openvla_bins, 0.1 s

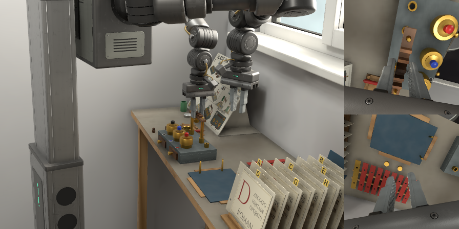R 205 -21 1565, -2 95 30, -77 -21 60, 22. L 94 -1 1872, -2 95 30, -94 8 -33, 22. Base. Camera 701, 3 -95 -30

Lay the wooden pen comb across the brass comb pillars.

128 128 128 128 128 128 51 128 128 128 128 128 128 61 128 128 128
